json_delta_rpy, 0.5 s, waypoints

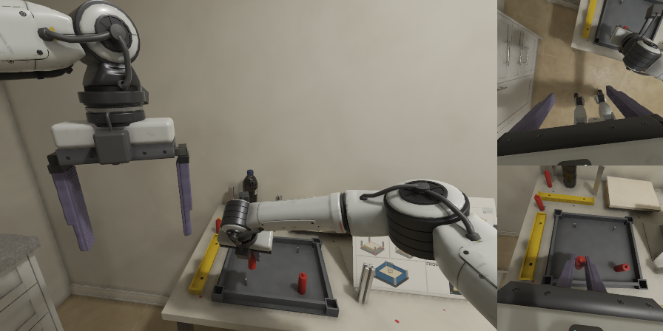R 671 -168 924, 49 -26 -83, -46 -89 1, 23. L 476 65 1182, 0 0 -100, 0 -100 0, 128. Base. Head -15 19. Camera 160 -23 1386, 91 -24 -33, -25 -97 0

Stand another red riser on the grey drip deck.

{"right": {"position": {"x": 11.1, "y": 16.0, "z": -16.9}, "rotation": {"roll": 0.3, "pitch": -0.6, "yaw": 5.1}, "grip": 0.00}, "left": {"position": {"x": -0.2, "y": -0.3, "z": 0.1}}}
